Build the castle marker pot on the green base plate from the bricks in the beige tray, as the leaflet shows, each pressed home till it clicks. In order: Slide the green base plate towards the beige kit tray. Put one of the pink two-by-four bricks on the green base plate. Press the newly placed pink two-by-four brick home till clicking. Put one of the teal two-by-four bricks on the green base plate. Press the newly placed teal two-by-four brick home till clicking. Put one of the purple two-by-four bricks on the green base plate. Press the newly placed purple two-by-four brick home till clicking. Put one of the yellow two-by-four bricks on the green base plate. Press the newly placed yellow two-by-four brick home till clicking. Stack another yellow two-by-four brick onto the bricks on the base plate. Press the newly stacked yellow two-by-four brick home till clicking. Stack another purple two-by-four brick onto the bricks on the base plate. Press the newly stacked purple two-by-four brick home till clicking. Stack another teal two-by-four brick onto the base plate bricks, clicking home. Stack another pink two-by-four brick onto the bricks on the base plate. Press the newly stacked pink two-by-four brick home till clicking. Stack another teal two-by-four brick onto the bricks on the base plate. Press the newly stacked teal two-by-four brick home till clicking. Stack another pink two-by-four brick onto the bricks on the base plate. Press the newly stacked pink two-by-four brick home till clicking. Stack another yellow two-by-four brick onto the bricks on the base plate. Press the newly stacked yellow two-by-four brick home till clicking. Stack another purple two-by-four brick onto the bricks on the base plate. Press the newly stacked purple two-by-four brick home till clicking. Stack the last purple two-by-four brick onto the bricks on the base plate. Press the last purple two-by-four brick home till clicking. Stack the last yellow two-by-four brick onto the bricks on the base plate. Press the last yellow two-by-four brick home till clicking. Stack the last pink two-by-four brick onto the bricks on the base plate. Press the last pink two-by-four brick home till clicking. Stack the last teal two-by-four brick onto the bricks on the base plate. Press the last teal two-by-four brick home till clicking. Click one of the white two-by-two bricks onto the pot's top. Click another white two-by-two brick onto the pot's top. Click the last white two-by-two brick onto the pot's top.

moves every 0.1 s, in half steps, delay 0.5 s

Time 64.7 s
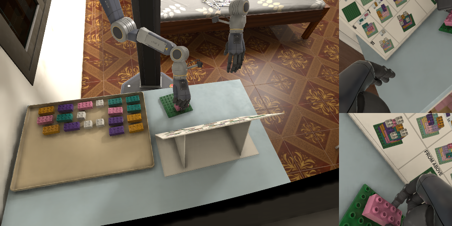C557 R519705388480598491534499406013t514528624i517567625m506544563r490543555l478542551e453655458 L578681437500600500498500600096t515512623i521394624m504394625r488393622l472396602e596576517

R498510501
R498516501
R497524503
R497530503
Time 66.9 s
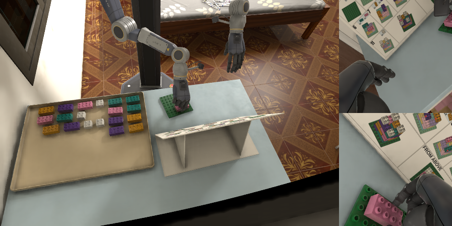C557 R520707388482598491527496404017t512526624i516570625m506544563r490543555l478542551e454654459 L578681437500600500498500600096t515512623i521394624m504394625r488393622l472396602e596576517

R498456501t501498500i499499500m500499506r500498504l500498504
R500450497501496492500t502498500r500499503l500499503
R505470491504492476500i499501500m500500506r501497504l501498503
R508490485504488468500m500500505r501497504l502498503
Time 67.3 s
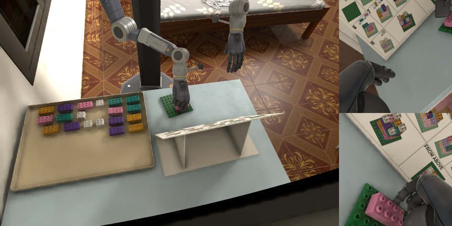C557 R520708388482598491527496404021t512523624i516573625m506544563r490543555l478542551e453655459 L578681437500600500498500600096t515512623i521394624m504394625r488393622l472396602e596576517

R508498485503488463500m500500504l501498503
R508502485505488462500r500500502l501499503
R510504484503486463500m500500502r500500502
R507508486501490470500
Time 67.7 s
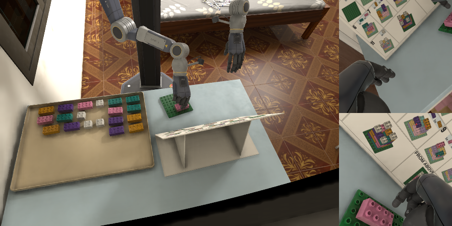C557 R520700387487599491528495404022t514521624i516571625m506543568r490542559l478540554e452655459 L578681437500600500498500600096t515512623i521394624m504394625r488393622l472396602e596576517

R501512494r500500502l500500501
R498518501
R498522501l500501501
R497530503500500500500t501501501r499501501
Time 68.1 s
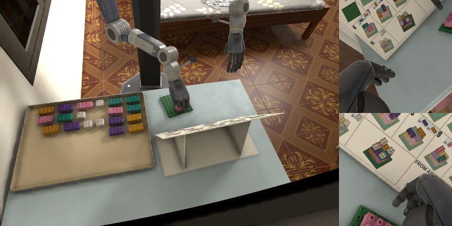C557 R524700384515599494535489407023t514520624i515572625m506543573r491539563l479538557e446659461 L578681437500600500498500600096t515512623i521394624m504394625r488393622l472396602e596576517

R495542504l500501501
R495546504
Rt502502501
R494540502
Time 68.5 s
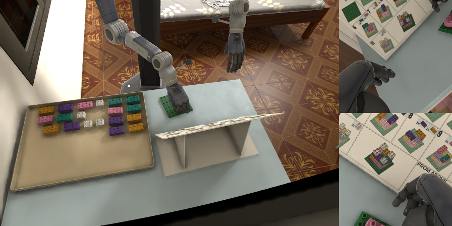C557 R525702382524597495537485408023t514520624i515572625m506543574r491539565l479538558e443660461 L578681437500600500498500600096t515512623i521394624m504394625r488393622l472396602e596576517

R494526502
R494516502
R496504501
R497492503t502500501
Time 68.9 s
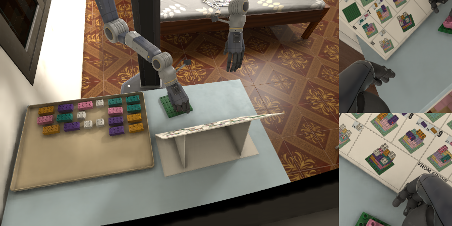C557 R525703382525597495537485408023t514520624i515572625m506543574r490540566l479539559e444659461 L578680438500600500498500600096t515512623i521394624m504394625r488393622l472396602e596576517

R497478503
R488464510498504507500t500499500
R472462523500510521500
R464468532500516531500t499500499
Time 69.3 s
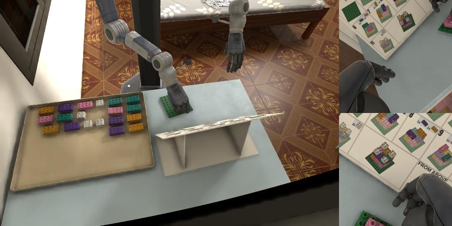C557 R525703382524597496537487408022t515521624i515572625m506543574r490540566l479539559e444660461 L578681437500600500498500600096t515512623i521394624m504394625r488393622l472396602e596576517

R460476533500518534500
R468482527500514528500
R483490514
hold
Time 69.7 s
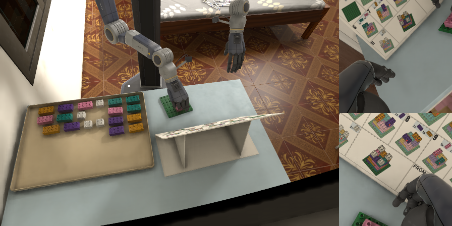C557 R523698383520598495536488407022t516521625i515572625m506543574r490540566l479539559e443660461 L578681437500600501498499600096t515512623i521394624m504394625r488393622l472396602e596576517

hold
hold
hold
hold
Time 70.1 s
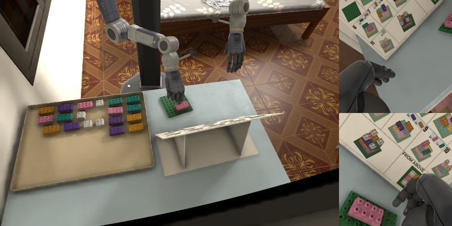C557 R515693390498600494527495404022t516521624i515572625m506543574r490540566l479539559e445660462 L578681437500600500498500600096t515512623i521394624m504394625r488393622l472396602e596576517

R500502503
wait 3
R484498500500502503500
R469498497499504506500
R449500495499504508500
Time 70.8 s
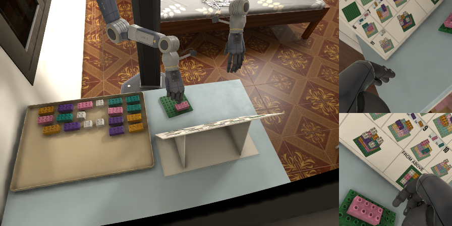C557 R515693390498600495527495404022t516521624i515572625m506543574r490540566l479539559e445660462 L578681437500600500498500600096t515512623i521394624m504394625r488393622l472396602e596576517

R434500493499502508500
R420500491501502507500
R407500489501504507500
R404502489499504506500
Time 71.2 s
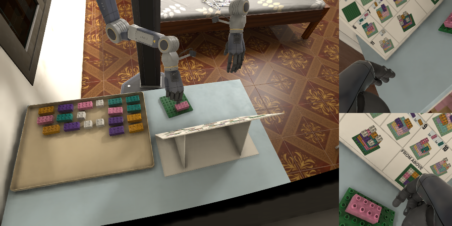C557 R513693389496600494526496404022t516521624i515572625m506543574r490540566l479539559e445660462 L578681437500600500498500600096t515512623i521394624m504394625r488393622l472396602e596576517

R404504489499504506500
R404504489499502508500
R407506489499502508500
R420510491501504507500
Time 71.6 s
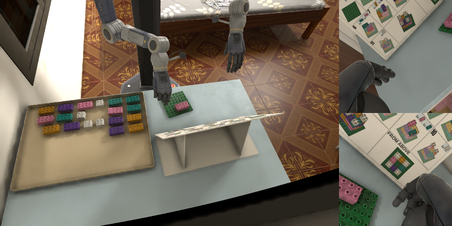C557 R498694388490599495524497403022t516521624i515572625m506543574r490540566l479539559e439663465 L578681437500600500498500600096t515512623i521394624m504394625r488393622l472396602e596576517

R434514493501504507500
R455516496499502506500
R473516499499502506500
R487514500
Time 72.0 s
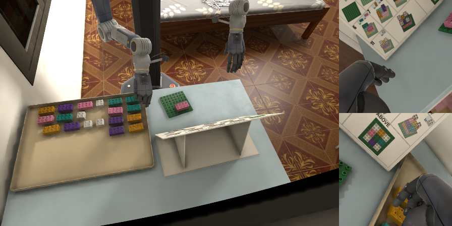C557 R477695385485599495523498403022t516521624i515572625m506543574r490540566l479539559e431666471 L578681437500600500498500600096t515512623i521394624m504394625r488393622l472396602e596576517

R494510499
R498508501
R498504501
R498502501
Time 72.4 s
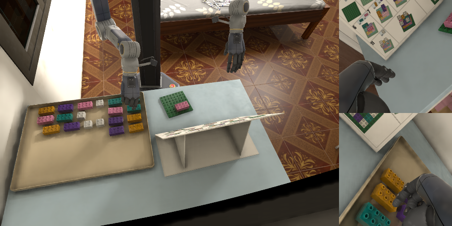C557 R464698384481598495520500402022t516521624i515572625m506543574r490540566l479539559e428667475 L578681437500600500498500600096t515512623i521394624m504394625r488393622l472396602e596576517

hold
hold
hold
R494512505500504500500
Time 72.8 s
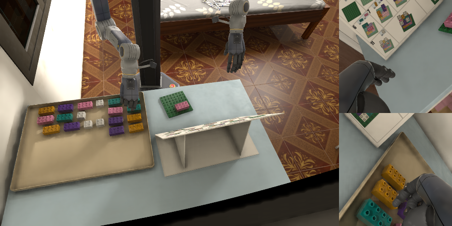C557 R464700384479598496520500402022t516521624i515572625m506543574r490540566l479539559e427667476 L578681437500600500498500600096t515512623i521394624m504394625r488393622l472396602e596576517

R492522506500508500500
R494524505
R497522503
R497516503
R498510501
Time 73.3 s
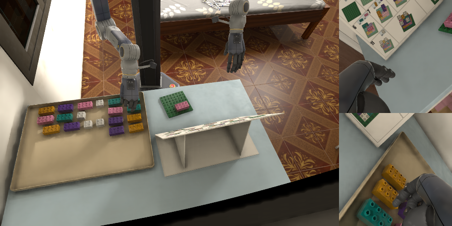C557 R463701384479598496520500402022t516521624i515572625m506543574r490540566l479539559e427667476 L578681437500600500498500600096t515512623i521394624m504394625r488393622l472396602e596576517

R498504501
R498500501
hold
hold
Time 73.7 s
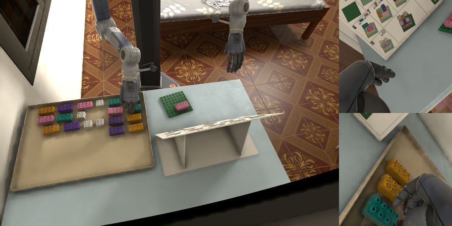C557 R463706384479598497516500401022t516521624i515572625m506543574r490540566l479539559e427668477 L578681437500600500498500600096t515512623i521394624m504394625r488393622l472396602e596576517

Rt499504500i499496500
hold
Rt500504500i500495500
Rt500504500i500495500
Rt500499500i500499500
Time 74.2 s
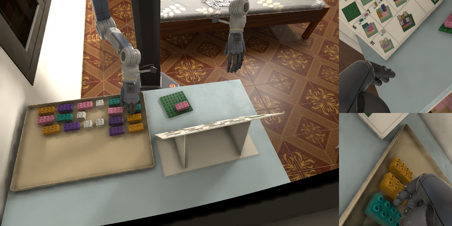C557 R462707384479598497516500401022t516521624i515572625m506543574r490540566l479539559e427668478 L578681437500600500498500600096t515512623i521394624m504394625r488393622l472396602e596576517

Rt501512497i502487497m500500499r500500499l500500499
Rt502524492i504476491m500500497r500500497l501500497
Rt503533487i505468486
R498492501i505469487m500500497r500500497
R498478501t504532488i504469487m500500497r500500497l501500498
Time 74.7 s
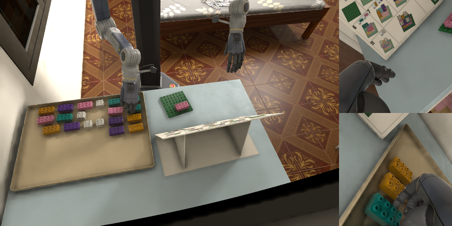C557 R462707384479598497516500401016t515525624i515569626m506543574r490540566l479539559e427668478 L578681437500600500498500600096t515512623i521394624m504394625r488393622l472396602e596576517

R507462505m500500497l501500498
R522452510499496498500m500500497r500500497l500500498
R544456518500492500500m500500497r500501497l500500498
R570470528500490500500
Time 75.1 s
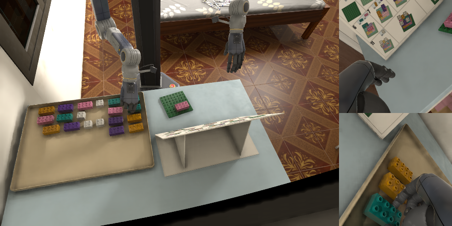C557 R462707384479598497516500401013t515527624i518567625m506543571r490540563l479539557e427668478 L578681437500600500498500600096t515512623i521394624m504394625r488393622l472396602e596576517

R587480532500490500500t505532487m500500497r500501497l500501498
R592488535502488499500
R592494535502488499500
R589496535500490500500m500501498r500501499l500501499
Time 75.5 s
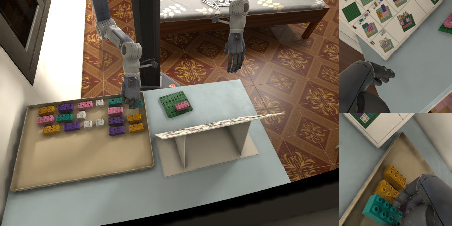C557 R466699386480598495518499402013t514527624i516567625m506543568r490540560l479539555e427667477 L578681437500600500498500600096t515512623i521394624m504394625r488393622l472396602e596576517

R582498533500490500500
R571502529500488500500
R553504523500490500500t505532488m500501499r500502499l500501499
R536506515500492497500
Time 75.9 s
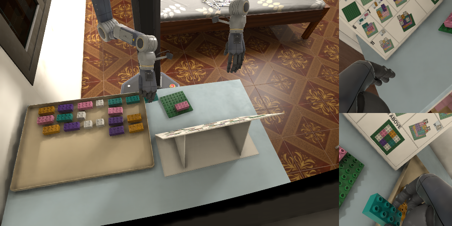C557 R485695392480598494527500404013t515527624i516567625m506543564r490541557l478540552e432666472 L578681437500600501498499600096t515512623i521394624m504394625r488393622l472396602e596576517

R519510510
R507510505
R500508503
R498504501
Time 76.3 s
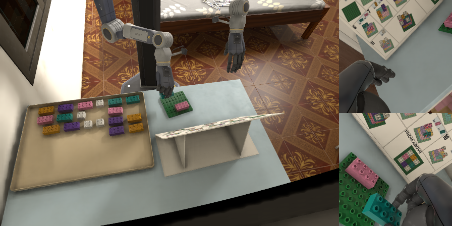C557 R503695398480598493534500406014t515527624i516567625m506544563r490542557l478541552e438664468 L578681437500600500498500600096t515512623i521394624m504394625r488393622l472396602e596576517

R498502501
hold
hold
R498500501
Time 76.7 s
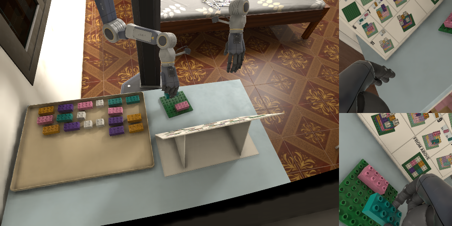C557 R507698399481598492537500407014t516527624i516567625m506545562r490543556l478542551e440663467 L578681437500600500498500600096t515512623i521394624m504394625r488393622l472396602e596576517

hold
hold
hold
hold
hold
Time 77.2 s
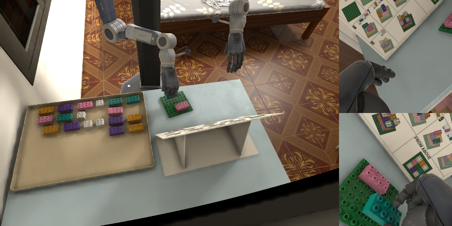C557 R507698399481598492537500407014t516527624i516567625m506545562r490543556l478542551e440663468 L578681437500600500498500600096t515512623i521394624m504394625r488393622l472396602e596576517

R496498501
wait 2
R498498501
hold
R498500501t505532487
R497510503498500501500
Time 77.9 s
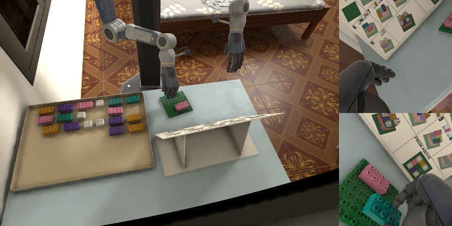C557 R507698399481598492537500407014t516527624i516567625m506545562r490543556l478542551e440663468 L578681437500600500498500600096t515512623i521394624m504394625r488393622l472396602e596576517

R497522503498502501500
R498528504
R497526503
R498520501499500498500
R498514501
R498512501
R497516503
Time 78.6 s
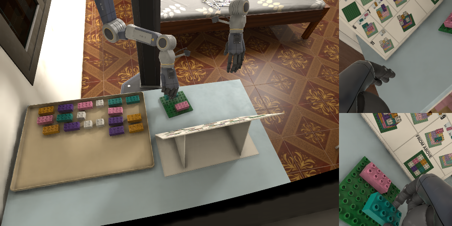C557 R506701399481598492536500407014t517527624i516567625m506545562r490543556l478542551e440663468 L578681437500600500498500600096t515512623i521394624m504394625r488393622l472396602e596576517

R497524503
R497532503
R494532502t503532488
R494530502
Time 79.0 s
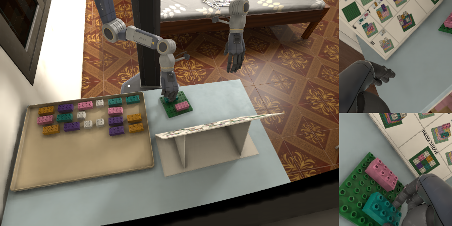C557 R507706399481598492536499407014t517527624i516567625m506545562r490543556l478542551e439664469 L578681437500600500498500600096t515512623i521394624m504394625r488393622l472396602e596576517

R494524502
R494516502
R494512502
R494510502
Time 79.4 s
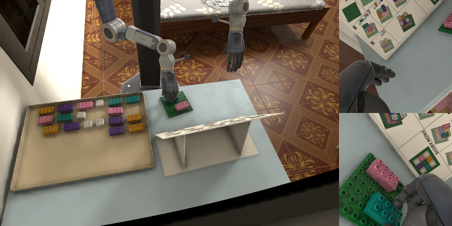C557 R507706399482598490536498407014t515527624i515566625m506545562r490543556l478542551e439664469 L578680437500600500498500600096t515512623i521394624m504394625r488393622l472396602e596576517

hold
R495510504
hold
hold
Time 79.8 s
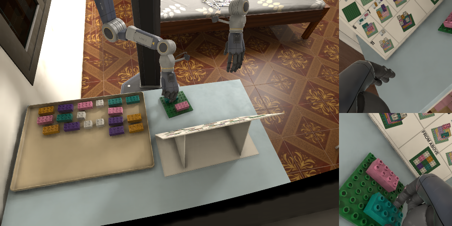C557 R507706399481598491536498407014t515526624i515566625m506545562r490543556l478542551e439664469 L578681437500600500498500600096t515512623i521394624m504394625r488393622l472396602e596576517

R495502504
R495494504
R497492503
R497492503
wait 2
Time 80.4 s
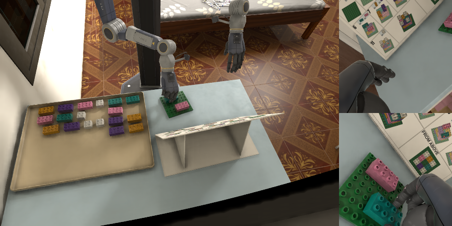C557 R507706399481598491536498407014t515526624i516566625m506545562r490543556l478542551e439664469 L578681437500600500498500600096t515512623i521394624m504394625r488393622l472396602e596576517

hold
hold
R500500500497502500500
R500500500496502498500
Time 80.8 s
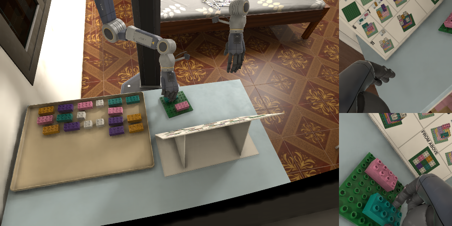C557 R507705399481598492536499407014t515526624i516566625m506545562r490543556l478542551e439664469 L578681437500600501498499600096t515512623i521394624m504394625r488393622l472396602e596576517

R498504501496500498500
R496508501
R497512503
R498516501
R498524501
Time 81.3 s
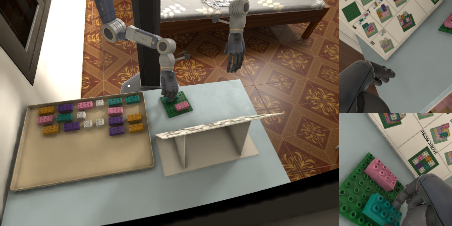C557 R506705400481598492536499407014t515526624i516566625m506545562r490543556l478542551e439664469 L578681437500600500498500600096t515512623i521394624m504394625r488393622l472396602e596576517

R497530503
R497528503
R497526503
R496520501
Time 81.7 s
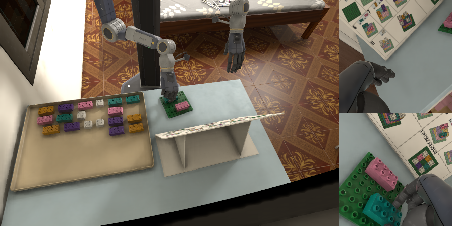C557 R506706399482598489535496406014t515526624i516566625m506545562r490543556l478542551e438664469 L578681437500600500498500600096t515512623i521394624m504394625r488393622l472396602e596576517

R496512501
R496508501
R497506503
R497506503
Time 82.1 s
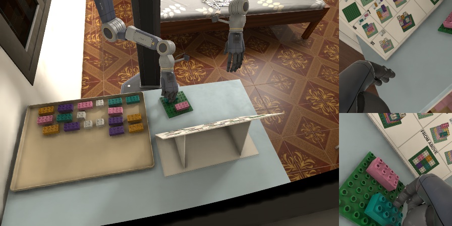C557 R507707399482598488535495406014t513526624i515566625m506545562r490543556l478542551e439664469 L578680437500600500498500600096t515512623i521394624m504394625r488393622l472396602e596576517

hold
hold
Rt502517495i502484495
Rt499500500i500499500
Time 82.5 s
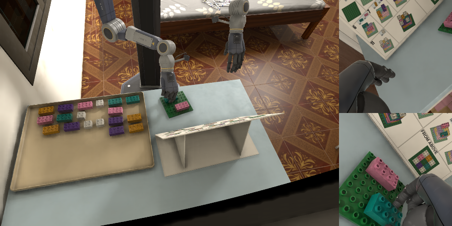C557 R507707399482598489535496406014t514526624i516566625m506545562r490543556l478542551e439664469 L578681437500600500498500600096t515512623i521394624m504394625r488393622l472396602e596576517

Rt500498500i500501500
Rt500498500i500503500
R497504503t500497500i500503500
Rt501497500i500503500
Ri500503500
Ri501500500
R498482501i500499500
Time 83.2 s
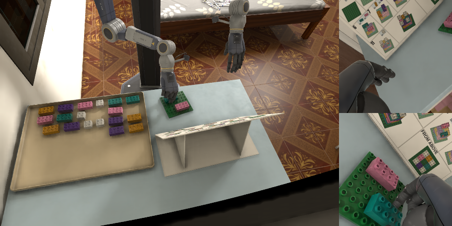C557 R507707399482598489535496406017t514524624i515568625m506545562r490543556l478542551e438664469 L578681437500600500498500600096t515512623i521394624m504394625r488393622l472396602e596576517

R498456501t500499500i500499500m500500501
R502450496501500492500i499501500m500499505r500499502l500499501
R505470491504496476500m500499506r500498506l501498505
R507488486506494466500m500500506r500498504l501498504
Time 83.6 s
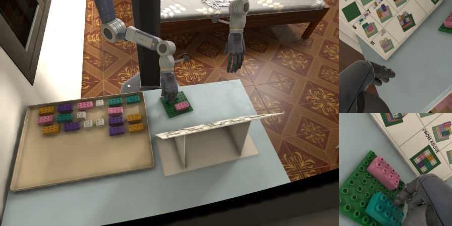C557 R506708399482598489535497406022t514521624i515571625m506545562r490543556l478542551e438664470 L578681437500600500498500600096t515512623i521394624m504394625r488393622l472396602e596576517

R508496485505496462500i500501500m500500506r500499507l501498506
R508502485505496462500m500500505r500499505
R507508486505494462500m500500502r500499505l500500504
R507508489504496471500m500500502l500500502
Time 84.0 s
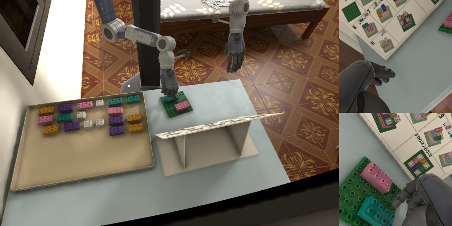C557 R507701399484598490535496406022t514521624i516571625m506545564r490543556l478542551e438664469 L578681437500600500498500600096t515512623i521394624m504394625r488393622l472396602e596576517

R502512496501498486500m500500502
R499518498
R497524503
R497528503
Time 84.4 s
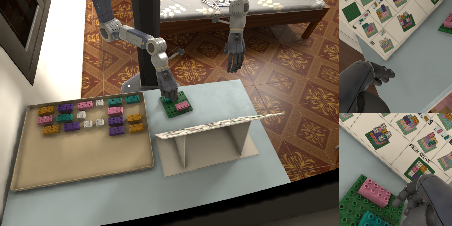C557 R510700396511599493537490408023t514520624i515572625m506544572r490541564l479539557e434666472 L578681437500600500498500600096t515512623i521394624m504394625r488393622l472396602e596576517

R497540503t501501501
R497546503
hold
R494536502t501501502
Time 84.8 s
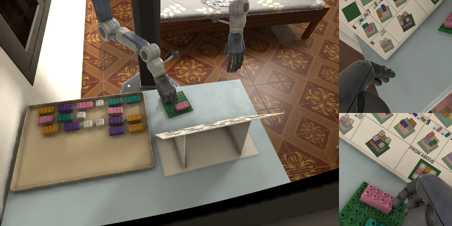C557 R512702394524597495537486408023t514520624i515573625m506544574r490540566l478539559e432666474 L578681437500600500498500600096t515512623i521394624m504394625r488393622l472396602e596576517

R496524501
R497512503
R497504503
R497492503t500499501
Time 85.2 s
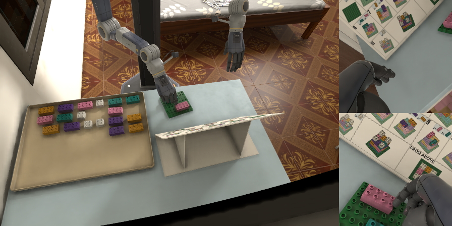C557 R512703394525597494537485408023t515520623i515573625m506544574r490540566l478539559e432666473 L578680438500600500498500600096t515512623i521394624m504394625r488393622l472396602e596576517

R497476503
R491464511498504507500t499499500
R475464523500512521500
R463468531500516531500t500500499
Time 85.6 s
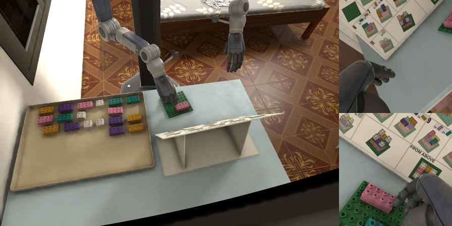C557 R512703394524597496537487408022t516522625i515573625m506544574r490540566l478539559e432666473 L578681437500600500498500600096t515512623i521394624m504394625r488393622l472396602e596576517

R457474533500518534500t500500499
R467482525500514528500
R485492513
hold
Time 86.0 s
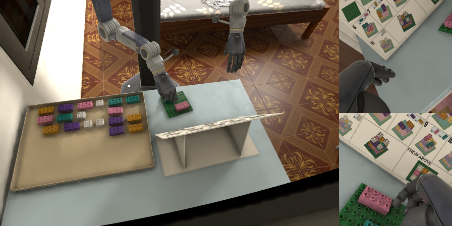C557 R511699395522598495537487408023t516521626i515573625m506544574r490540566l478539559e432666473 L578681437500600501498499600096t515512623i521394624m504394625r488393622l472396602e596576517

R497500503
hold
R490500498500502503500
R481500490501504504500
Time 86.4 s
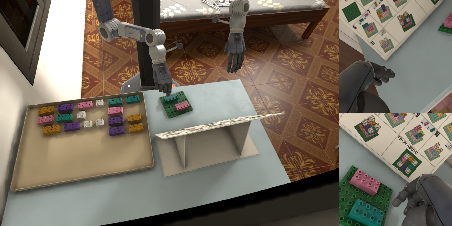C557 R502693401499600494527495404023t515521624i515573625m506544574r490540566l479539559e434666473 L578681437500600500498500600096t515512623i521394624m504394625r488393622l472396602e596576517

R464498478499504506500
R446500470499504506500
R430500460499504506500
R421500452499504506500
R414500447499504506500
